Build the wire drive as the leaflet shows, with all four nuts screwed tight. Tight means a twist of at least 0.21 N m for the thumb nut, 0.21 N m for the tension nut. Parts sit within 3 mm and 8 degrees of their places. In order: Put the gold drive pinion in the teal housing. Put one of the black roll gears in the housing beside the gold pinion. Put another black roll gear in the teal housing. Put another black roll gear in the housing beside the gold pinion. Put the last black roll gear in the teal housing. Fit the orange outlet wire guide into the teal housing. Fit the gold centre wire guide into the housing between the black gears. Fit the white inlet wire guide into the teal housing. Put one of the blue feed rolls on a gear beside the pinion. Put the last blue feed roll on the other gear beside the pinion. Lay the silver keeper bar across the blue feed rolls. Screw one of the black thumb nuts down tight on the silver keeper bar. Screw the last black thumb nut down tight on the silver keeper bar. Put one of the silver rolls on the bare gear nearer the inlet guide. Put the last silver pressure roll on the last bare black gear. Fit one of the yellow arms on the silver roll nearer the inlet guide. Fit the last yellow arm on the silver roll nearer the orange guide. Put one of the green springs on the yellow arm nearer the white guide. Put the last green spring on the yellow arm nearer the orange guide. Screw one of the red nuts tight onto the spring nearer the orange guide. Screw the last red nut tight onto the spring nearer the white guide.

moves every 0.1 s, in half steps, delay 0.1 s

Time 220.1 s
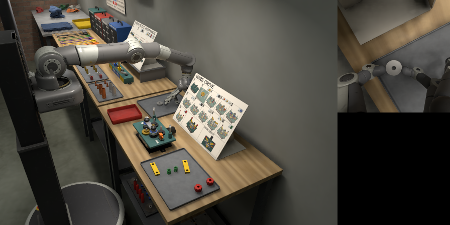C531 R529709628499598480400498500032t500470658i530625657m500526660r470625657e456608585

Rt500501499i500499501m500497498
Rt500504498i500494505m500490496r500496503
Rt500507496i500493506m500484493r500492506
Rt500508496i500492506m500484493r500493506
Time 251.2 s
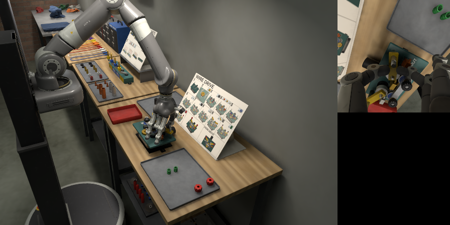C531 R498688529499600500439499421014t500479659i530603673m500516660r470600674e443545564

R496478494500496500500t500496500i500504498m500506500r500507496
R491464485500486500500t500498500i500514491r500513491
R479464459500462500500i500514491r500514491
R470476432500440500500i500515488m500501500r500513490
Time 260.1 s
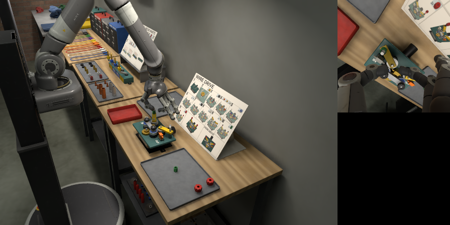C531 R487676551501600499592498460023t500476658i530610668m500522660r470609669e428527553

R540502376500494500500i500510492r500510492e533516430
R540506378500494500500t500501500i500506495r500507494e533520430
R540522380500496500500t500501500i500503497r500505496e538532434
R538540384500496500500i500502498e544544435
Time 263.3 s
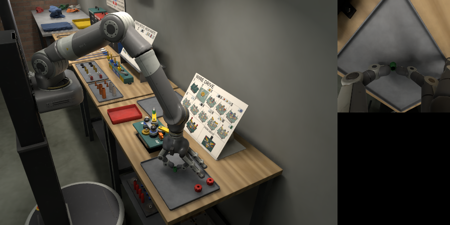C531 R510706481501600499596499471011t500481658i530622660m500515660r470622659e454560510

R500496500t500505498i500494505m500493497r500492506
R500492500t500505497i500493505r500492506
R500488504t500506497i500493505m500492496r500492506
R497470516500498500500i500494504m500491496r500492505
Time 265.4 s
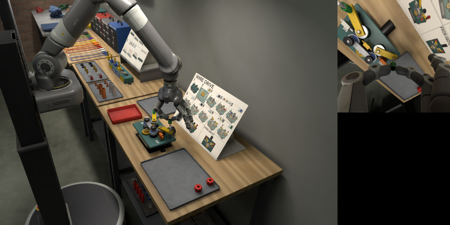C531 R504671525501600499597499474010t500481659i530595676m500514660r470594676e436531537

R502512502
R500514500
R500526500
R500536500
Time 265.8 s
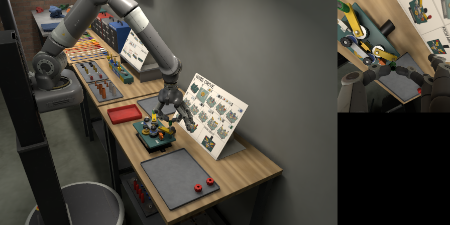C531 R504674525501600499597499474010t500481659i530595676m500514660r470595676e438533537

R500540500
R500534500
R498520500
hold
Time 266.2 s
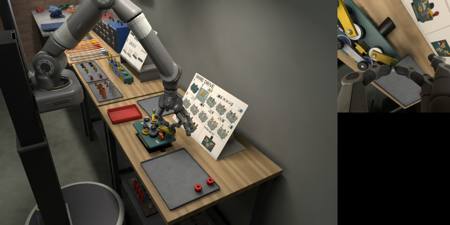C531 R505682525501600499597499474010t500481659i530595676m500514660r470595676e441537537

hold
hold
Rt500506496m500491495
R500498500t500502499m500497499
R500496500t500499500m500501500
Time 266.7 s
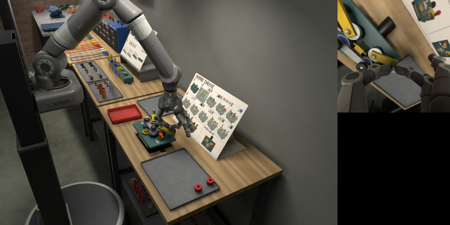C531 R504682525501600499597499474010t500481658i530595676m500515661r470595676e442537537

R502494498t500497500m500502500
R507486482500496500500t500496500m500504500
R514480463500492500500t500492500i500510495m500509500r500510495
R527492430500488500500t500488500i500516491m500513500r500520489
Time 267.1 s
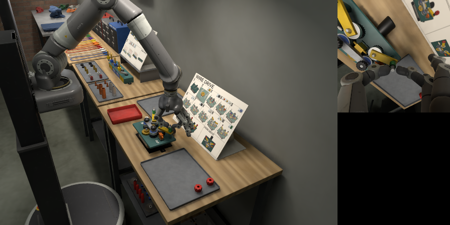C531 R506680522501600499597498476016t500478659i530595676m500517661r470595676e441536535

R541510400500482500500t500491499i500517490m500510499r500518490
R546524385500480500500t500495500i500515490r500515490
R546530383500478500500t500499500i500512492r500512491
R546532385500478500500i500509493r500510492
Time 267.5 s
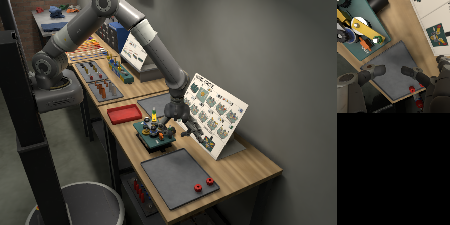C531 R514683500501600500599499490036t500469658i530615664m500528660r470616664e448545520

R546532383500478498500i500507494
R546530383500478498500r500503497
R546530383500480498500
R545530387500480498500i500502499r500501499
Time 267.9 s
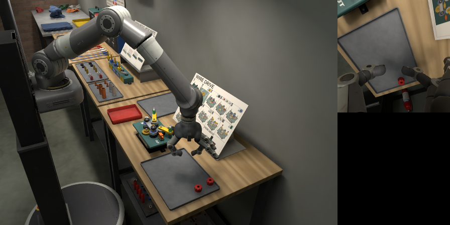C531 R524689475500600500600500507036t500469658i530623658m500529660r470624657e453562504

R543532395500480498500
R531532418498484498500
R519530447498490498500
R512518477
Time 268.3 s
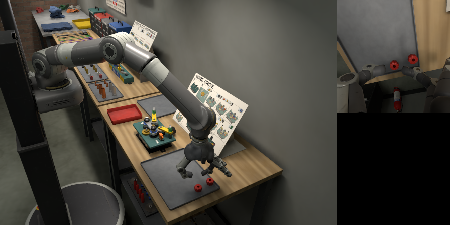C531 R532697454500600501598500521036t500469658i530625657m500529660r470625657e456580493

R504506494
hold
hold
R500516500
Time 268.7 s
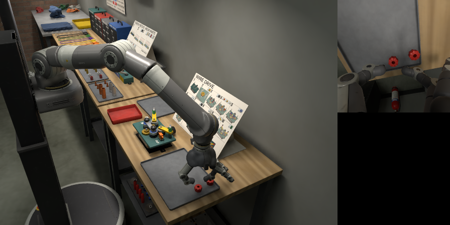C531 R533698452501600500598499521036t500469658i530625657m500529660r470625657e456581493

R500534500
R498540500
R500530500
R500516500500500498500
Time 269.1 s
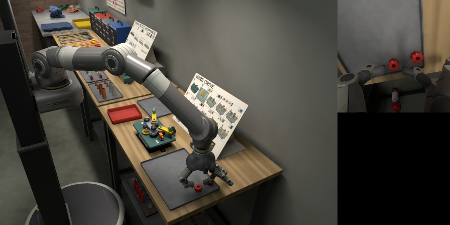C531 R533705452501600500598499521036t500469658i530625657m500529660r470625657e457586492

hold
hold
hold
Rt500509499m500492500
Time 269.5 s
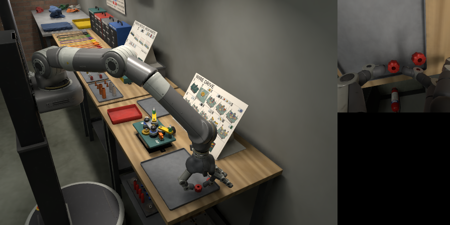C531 R533706452502600501598498521036t500469658i530625657m500529660r470625657e457587492

Rt500501500m500499500
Rt500503498i500498502m500495498r500498502
Rt500504500i500499500m500495500r500500501
Rt500508500m500496501
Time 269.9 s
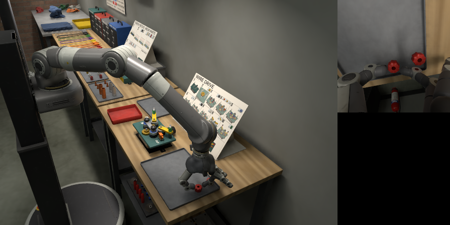C531 R533706452502600501598498521026t500473657i530623658m500523659r470624657e457587492

Rt500503500i500501499m500496501
Rt500499499m500498499
Rt500501498i500502498m500492496r500497503
Rt500505497i500497502m500488494r500493506
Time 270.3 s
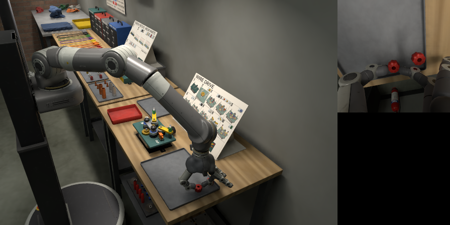C531 R533706452502600501598498521024t500475658i530621660m500521660r470624658e457587492

Rt500507496i500493506m500487494r500492506
Rt500509496i500493505m500486494r500492506
R500496500i500495504r500492506
R500494500i500496503r500492505
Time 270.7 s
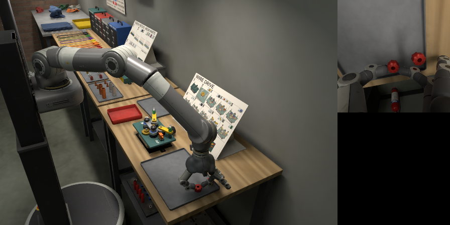C531 R533706452502600501598498521023t500474658i530612668m500521660r470614665e457586492

R500492500i500494504r500492505
R495482510500492500500i500497502r500492505
R490464525500478500500r500492505
R481448549500456500500i500499501r500492505
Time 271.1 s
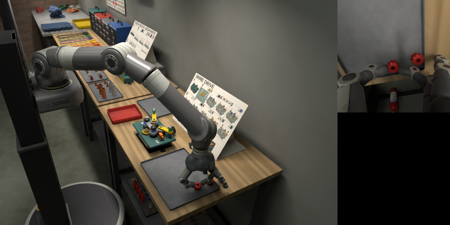C531 R532702454502600501596498529023t500474658i530607671m500521660r470604672e456581493

R469440574500432500500
R464438592500416500500
R462438598500410502500i500501499r500498501
R460438598500410502500
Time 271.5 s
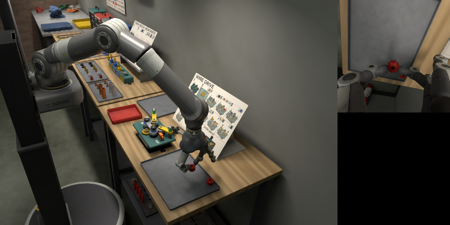C531 R525688473502600501563498578023t500474658i530606671m500521660r470599675e449559498

R462438598500410502500
R462438598500408502500i500497502r500499500
R459444600500408504500
R459454600502410504500
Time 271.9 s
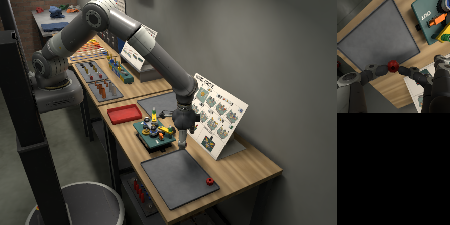C531 R517676492501600501507499600023t500474658i530606671m500521660r470597675e442546502

R462470598502410502500i500499500r500497501
R462480596500412502500
R464486596500414502500
R468492584502424502500i500497502
